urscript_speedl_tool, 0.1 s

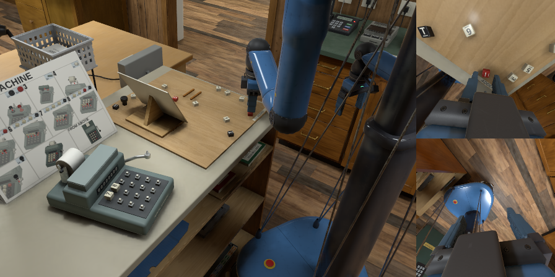R 551 761 1170, 0 100 0, 88 0 47, 94. L 178 744 1147, 0 100 0, 8 0 100, 34. Base. Camera 1636, 2 62 79, 100 -3 0

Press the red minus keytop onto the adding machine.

speedl(in_tool([0.000, 0.000, 0.000, 0.00, 0.00, 0.00]), a=5) # right
rq_move(0) # right
speedl(in_tool([0.000, 0.004, 0.037, 0.00, 0.00, 0.00]), a=5) # left
rq_move(162) # left
set_base([0.000, 0.000, 0.00])
